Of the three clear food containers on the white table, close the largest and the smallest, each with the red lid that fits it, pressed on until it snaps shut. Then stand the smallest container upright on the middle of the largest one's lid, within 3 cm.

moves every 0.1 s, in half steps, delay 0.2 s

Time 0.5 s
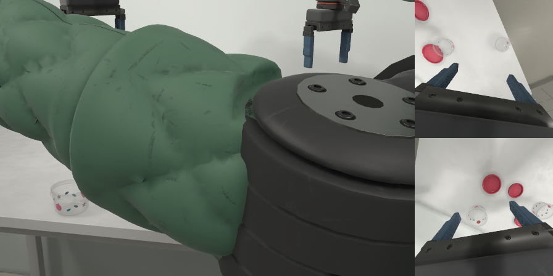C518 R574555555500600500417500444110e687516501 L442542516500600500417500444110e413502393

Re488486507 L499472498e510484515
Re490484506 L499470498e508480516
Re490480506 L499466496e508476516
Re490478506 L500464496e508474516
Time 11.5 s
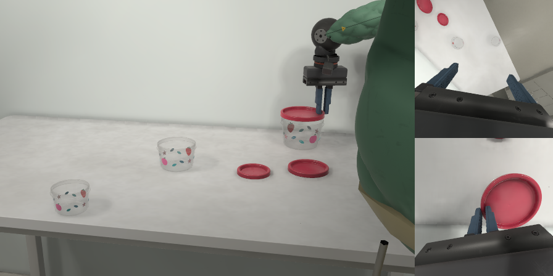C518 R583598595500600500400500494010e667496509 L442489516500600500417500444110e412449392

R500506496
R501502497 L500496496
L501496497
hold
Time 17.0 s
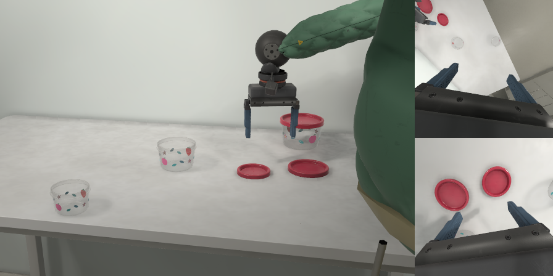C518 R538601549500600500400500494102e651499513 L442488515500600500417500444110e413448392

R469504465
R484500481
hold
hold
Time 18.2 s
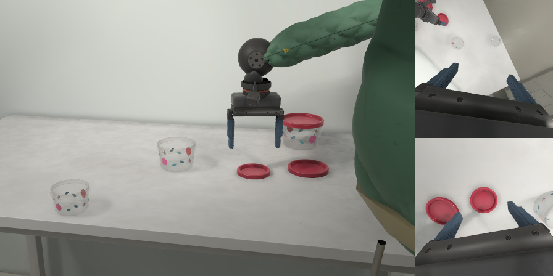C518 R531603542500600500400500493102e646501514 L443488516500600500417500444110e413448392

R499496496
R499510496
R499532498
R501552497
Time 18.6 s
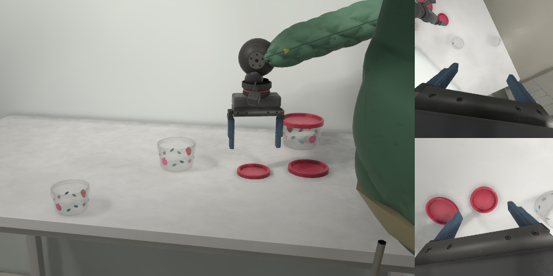C518 R531604542500600500400500494102e646502514 L443488516500600500417500444110e413448392

R499562498
R499556498e465532499
R500542496
R501522497
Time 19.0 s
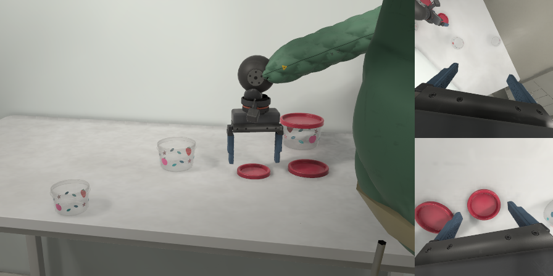C518 R531616542500600500400500493102e643507513 L443489516500600500417500444110e413448392

R499506498
R499498498
hold
R499496496500500500460
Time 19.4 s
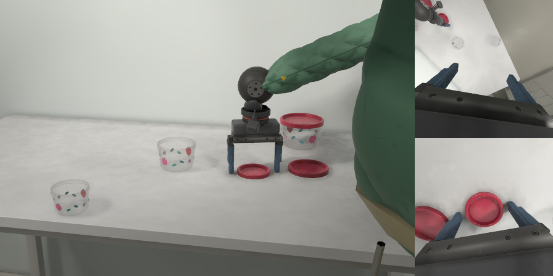C518 R531619542500600500400500494102e642508513 L443488516500600500417500444110e413448392

R499496498500500500460
R499496498500500500460
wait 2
R500496496500500500460
R501496497500500500490
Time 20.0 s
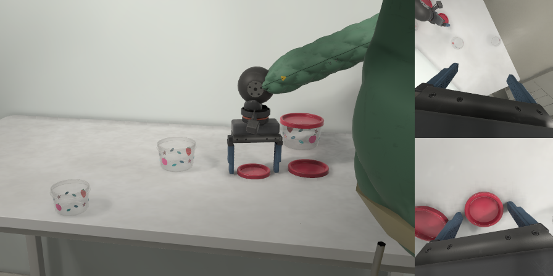C518 R531619542500600500400500494083e642508513 L443489516500600500417500444110e413449392

R499496498502500499490
R499496498502500499490
hold
hold
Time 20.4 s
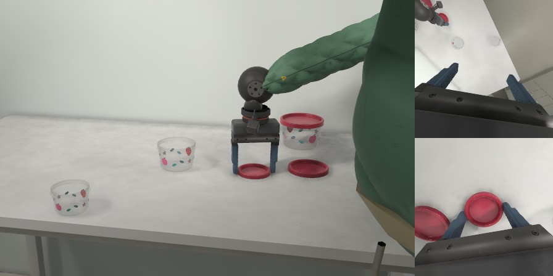C518 R531619542500600500400500494082e642508513 L443488516500600500417500444110e413449392

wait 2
R488472492
R472448483
R440446468
R416464451
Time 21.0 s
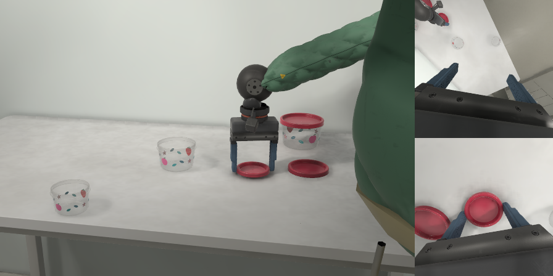C518 R528614541500600500400500493082e641506514 L443488516500600500417500444110e413449392

R401474445
R401476447e402508502
R400476447e399508499 L501498497
R399476445e397510496 L500496496
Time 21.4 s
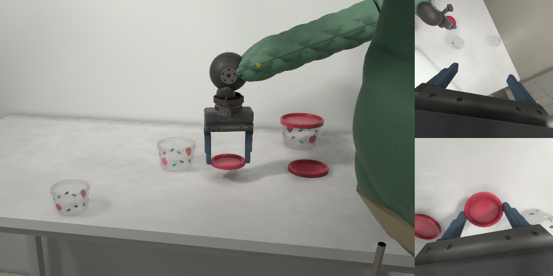C518 R509609531500600500400500494082e626506515 L442489516500600500417500444110e413448392

R402478444e396514492
R400474443e394512488
R401474447e397510485 L500496496
R401476447
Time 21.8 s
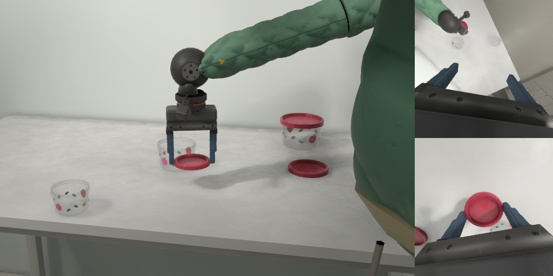C518 R486604519501600500400501494082e608507514 L442488516500600500417500444110e413448392

R397476446
R400476447
R401474447
R404476448
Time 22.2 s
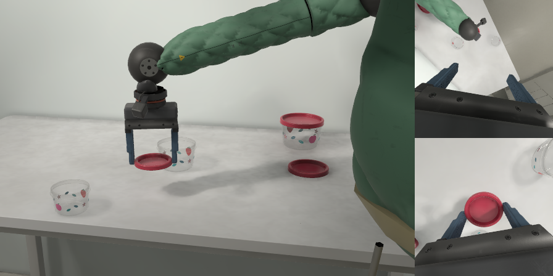C518 R466600509501600500400501494082e588507511 L442488516500600500417500444110e413448392

R412478451
R422480456
R444484468
R464488480
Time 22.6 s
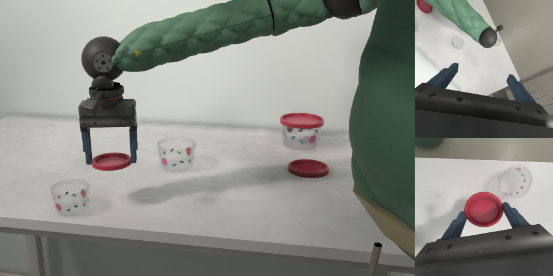C518 R447596499501600500400501494082e570507505 L442488515500600500417500444110e413448392

R487492490
R499494496
hold
hold
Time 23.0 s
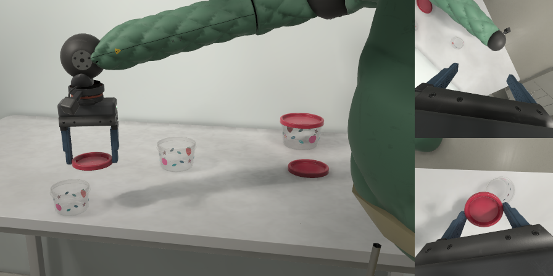C518 R442595497500600500400500493082e565506503 L442488515500600500417500444110e413448392

R502498499
hold
hold
R504498500
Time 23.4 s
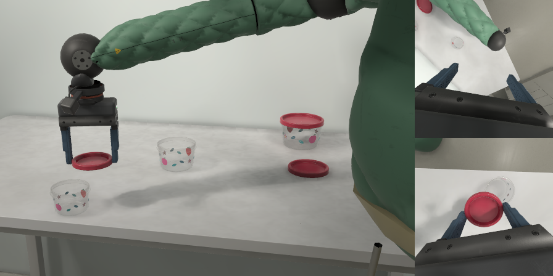C518 R442595497500600500400500493082e565507503 L442488515500600500417500444110e413448392

hold
hold
R504496499
hold
R491500495
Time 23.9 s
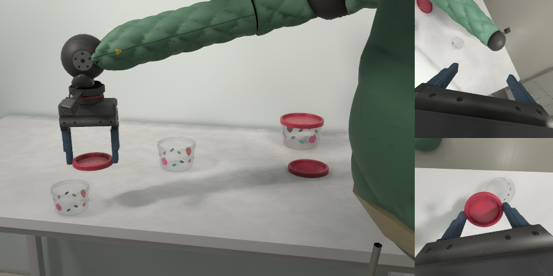C518 R442595497500600500400500494082e565507503 L442488515500600500417500444110e413448392

R471506486
R454516477
R450526477
R460532481
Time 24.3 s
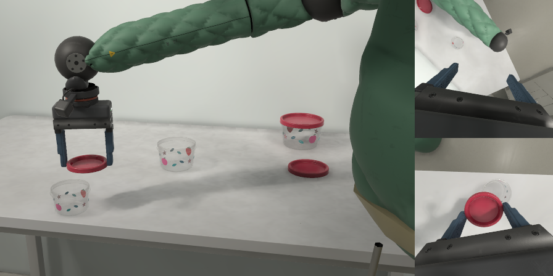C518 R437597494501600500400501494082e559508499 L442488515500600500417500444110e413448392

R476532488
R494524496
R502516499
R504510500
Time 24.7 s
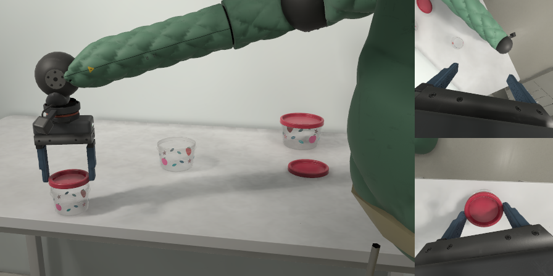C518 R431604492501600500400501493082e553512494 L442489515500600500417500444110e413448393

R504508499
R502506499
hold
hold
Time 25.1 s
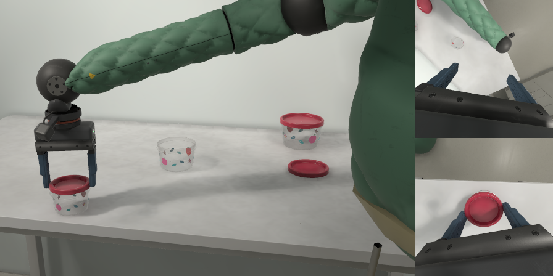C518 R430606492500600500400500493082e553514494 L442488515500600500417500444110e413448392

hold
R504502500
hold
hold
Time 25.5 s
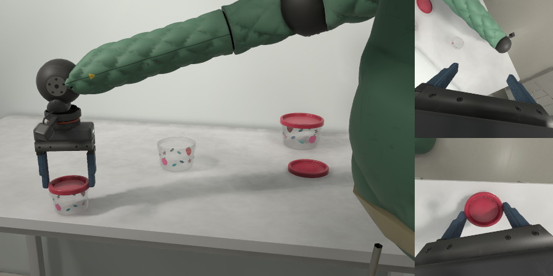C518 R430606492500600500400500493082e553514494 L442489515500600500417500444110e413449393

hold
R504500499
hold
R502500499
R503500503
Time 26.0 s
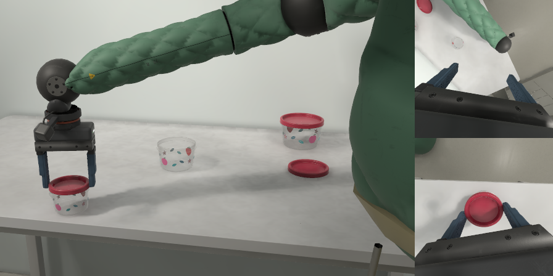C518 R430606492500600500400500494082e553514494 L442489515500600500417500444110e413449393

R507500502
R508500499
hold
R505500496
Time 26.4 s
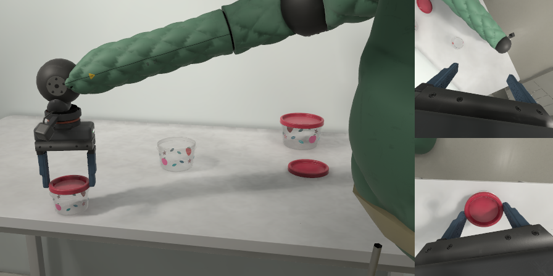C518 R431606492500600500400500494082e553514494 L442488515500600500417500444110e413448393

R504500494
R502500495
R500500496
hold
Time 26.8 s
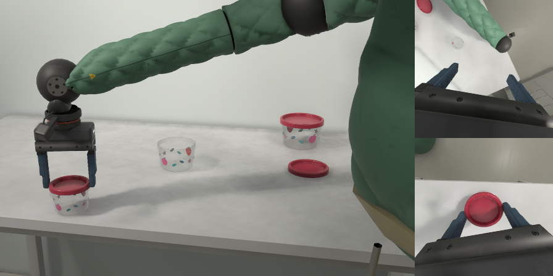C518 R430606492500600500400500494082e553514494 L442489515500600500417500444110e413448392

R502500499
hold
R502498499
R504500499
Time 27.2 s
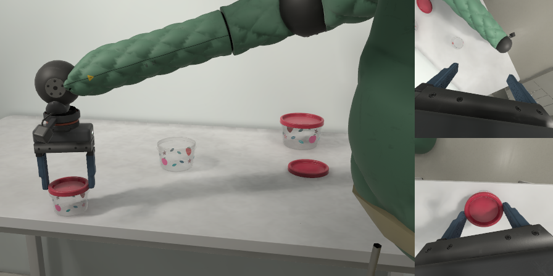C518 R430607492500600500400500494082e552514493 L442489515500600500417500444110e413448392

R504500499502500499500
R504500499
R504500499503500497500
R504502500
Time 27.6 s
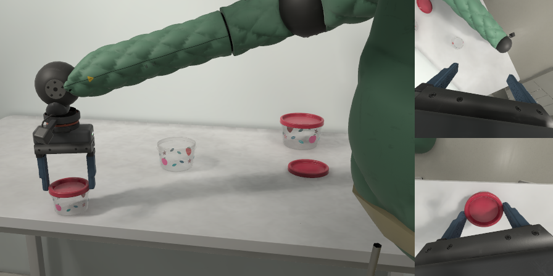C518 R430608492501600501400501494082e552514493 L442488515500600500417500444110e413448392

R502502499503500497500
R504504500
hold
R504502500501502497500
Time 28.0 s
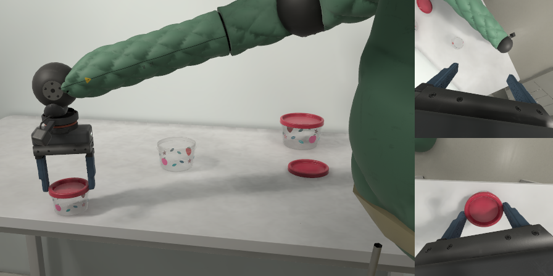C518 R430608492503600503400503494082e550514492 L442488515500600500417500444110e413448393

hold
R504502500
R505502502502500499500
R504496499500500500500
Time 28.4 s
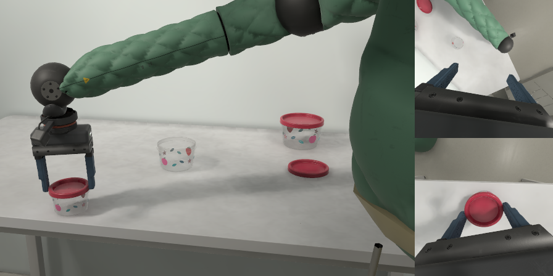C518 R430607492503600503400504494082e550513492 L442489515500600500417500444110e413449393

hold
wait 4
R502502499 L504498499
R502508499
R504514500
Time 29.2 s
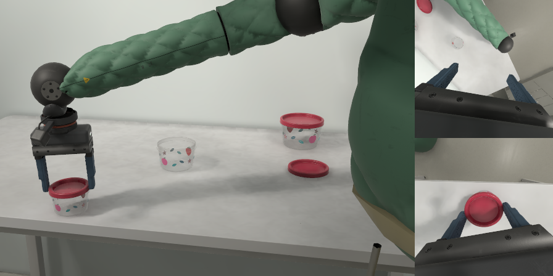C518 R430607491504600503400504494082e550513492 L442488515500600500417500444110e413448392

R504518500
R504520500
R504524500
R504526500
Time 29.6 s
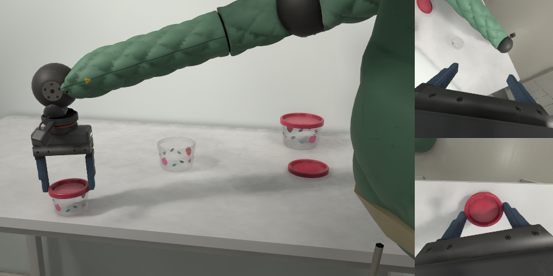C518 R430608491502600502400502494082e550514492 L442488515500600500417500444110e413449393

hold
hold
hold
R504522499
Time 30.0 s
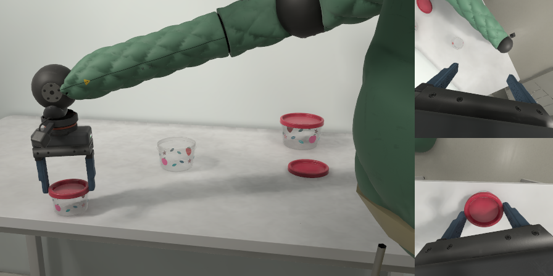C518 R430608491503600502400503494082e549514491 L442489515500600500417500444110e413449393

hold
R502496499
R504482499
R506464498
R514430503
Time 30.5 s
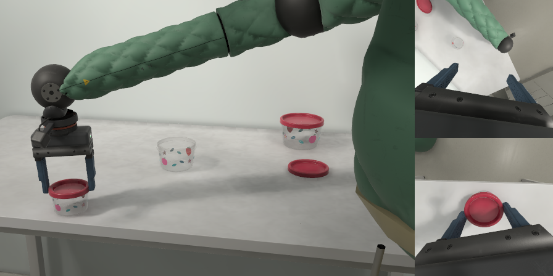C518 R430608492504600503400504494082e550514492 L442489516500600500417500444110e413449393

R527402513
R549406530
R568432546
R579460559498500501500
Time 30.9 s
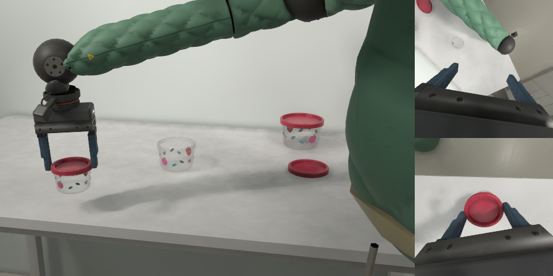C518 R435592495503600503400503494082e557504499 L442488515500600500417500444110e413448392

R585482563 L501500502
R591494567
R590494563
R592492563
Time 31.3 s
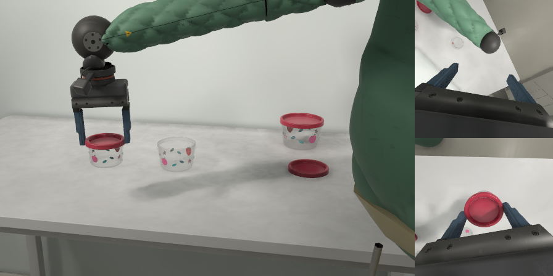C518 R452587508503600502400503494082e575501508 L442489516500600500417500444110e413449392

R592492565
R590494565498500501500 L503496497
R590494563
R590494565
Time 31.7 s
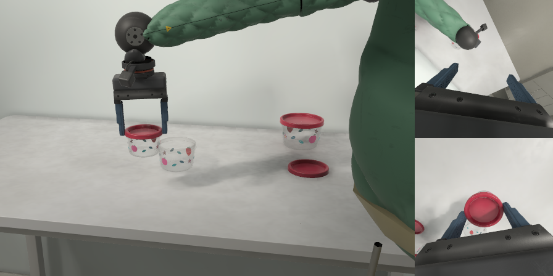C518 R471586521502600502400503494082e593499514 L442488515500600500417500444110e413448392

R588494564
R590494565500500500500 L501498497
R590494565
R590494563
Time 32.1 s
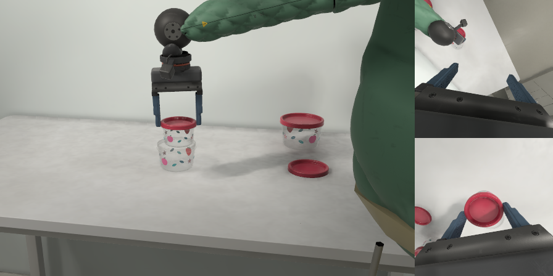C518 R490585535502600501400502494082e611497517 L442489516500600500417500444110e413449392

R590494565500500500500
R590494563e556496499
R587494562
R588492564500500500500
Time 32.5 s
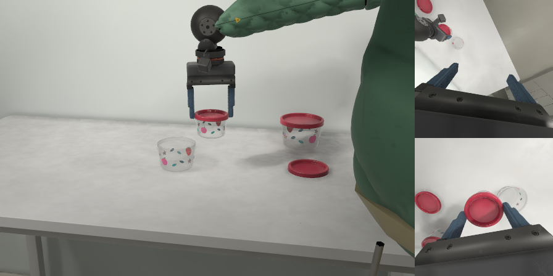C518 R509585549502600501400502494082e627496517 L443489516500600500417500444110e413449392

R586494560
R590494563
R590494563500498500500
R588492564
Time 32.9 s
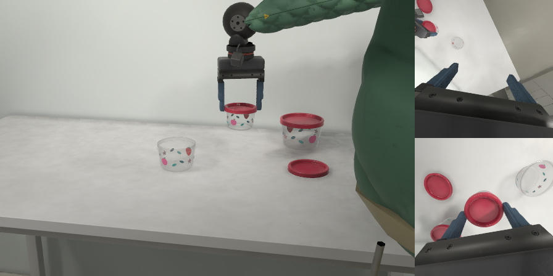C518 R528584563501600501400501494082e641494516 L443489516500600500417500444110e412449392

R588492564501500502500e530500495
R590492563e525498497
R586492560
R587492562500500500500
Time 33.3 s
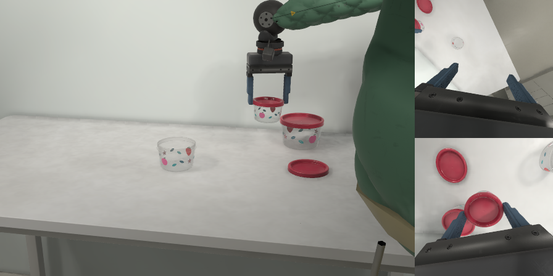C518 R547583577500600500400500494082e653492514 L443489516500600500417500444110e412449392

R587492562
R571494549
R556494538
R536494525
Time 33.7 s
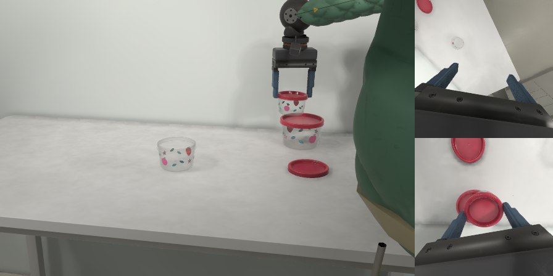C518 R564583590500600500400500494082e660492512 L443489516500600500417500444110e412449392

R523494515
R513494506
R504494500500500500500
hold
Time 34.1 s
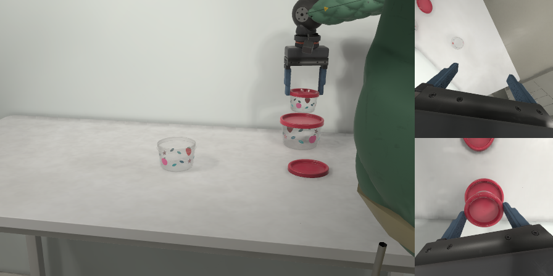C518 R570583594500600500400500493082e662492512 L443489516500600500417500444110e412449392

hold
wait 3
R496494495
hold
hold
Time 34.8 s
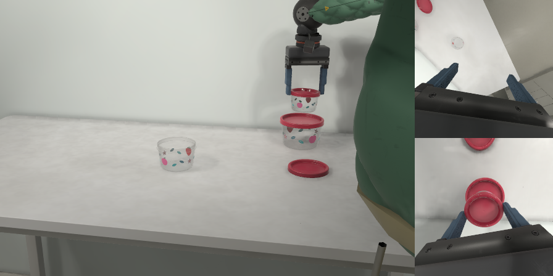C518 R570582594500600500400500493082e662492512 L443489516500600500417500444110e412449392

hold
R499514496501500497500
R499530496503500497500
R499532496503500497500
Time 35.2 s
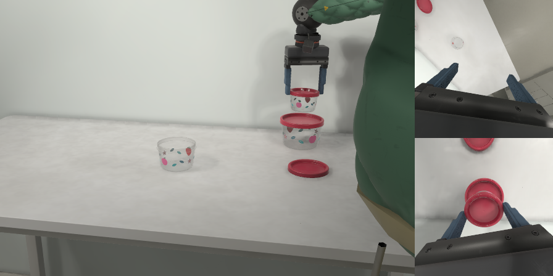C518 R569583594500600500400500493082e661493512 L443489515500600500417500444110e412449392

R499522498503500497500
R499514496
R499510496500500500522
R500502496500500500500
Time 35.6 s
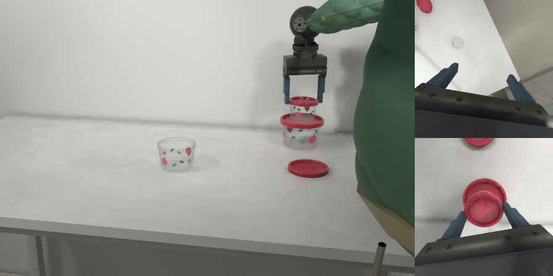C518 R569590594503600502400503493082e660495512 L443489516500600500417500444110e412449392

hold
hold
hold
hold
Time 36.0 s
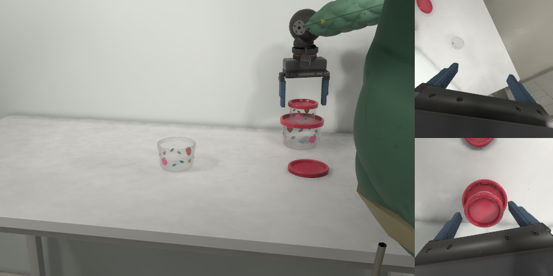C518 R569591594503600502400503493104e659495512 L443489516500600500417500444110e412449392

hold
R499494498
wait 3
R500470496
R502442493e491484504
R507424474e509472501
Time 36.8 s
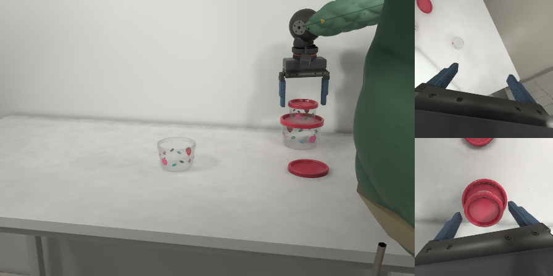C518 R569590594503600502400503493104e660495512 L443489516500600500417500444110e412449392

R512422448
R519432428
R518444422
R518458431
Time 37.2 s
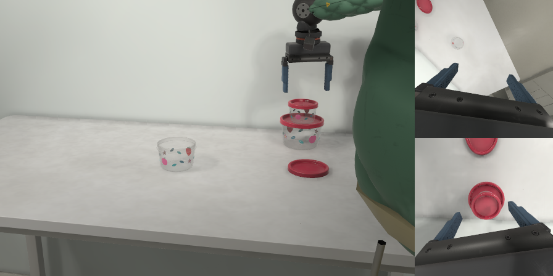C518 R571576587503600502400503493104e670487509 L443489515500600500417500444110e412449392

R511470452
R505484474
hold
R500496494
